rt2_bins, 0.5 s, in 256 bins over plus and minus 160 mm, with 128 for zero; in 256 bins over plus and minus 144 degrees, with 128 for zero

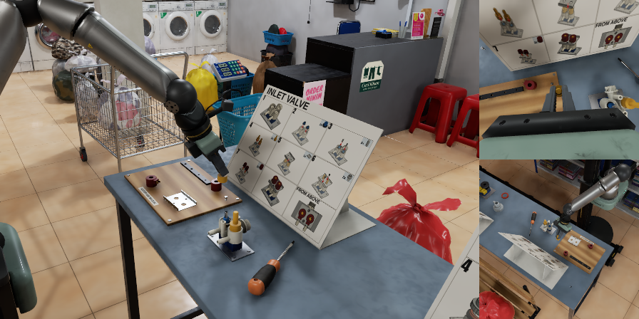R -24 -572 111, -6 -46 -88, -99 13 0, 11. Base. Camera -825 -73 582, 74 -51 -43, -56 -83 3

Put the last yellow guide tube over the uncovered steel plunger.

0 49 170 137 128 128 126 255 128 128 128
